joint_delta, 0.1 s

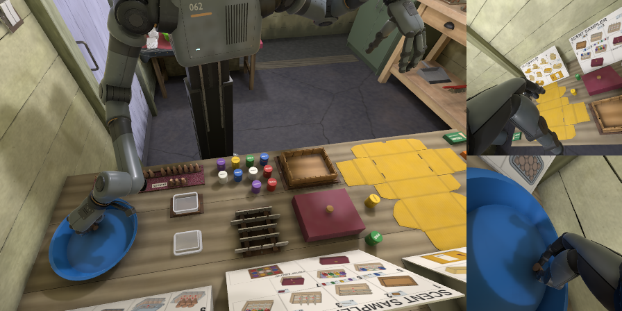R joints -12 31 -6 90 -19 -79 69, 378 -553 844, -30 -27 -92, 46 -88 10, 1, tips 17 33 124, 24 58 125, 6 44 71, -13 41 64. L joints -25 59 56 126 -107 92 -167, 370 420 1226, 1 0 -100, -98 -17 -1, 96, tips 17 13 122, 29 -106 123, 6 -107 125, -18 -107 121. Torso joints 790. Base. Camera 796 -207 1551, -59 21 -78, 35 94 -1

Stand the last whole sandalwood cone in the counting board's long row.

R488507499509505527488499t501503499i500497499m500500501r500500500 L500500500500500500500500 B500500500
